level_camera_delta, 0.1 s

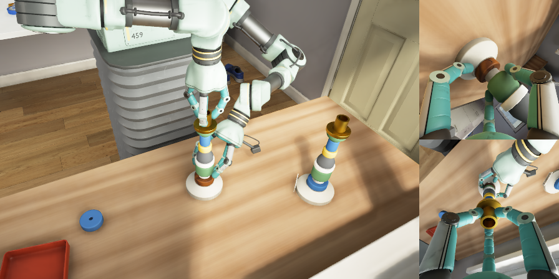R 0 459 583, 0 100 0, 80 0 -60, 25, tips 0 -21 146, 18 9 146, -19 10 146. L 13 662 598, -49 67 -56, 43 -37 -82, 65, tips 0 40 147, 35 -20 146, -35 -20 147. Camera 724, 1 68 74, 100 -2 0

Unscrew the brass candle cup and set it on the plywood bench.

R500500499500509500486t500500500i500500500m500500500 L500508500500500501520t500500500i527488500m500500500
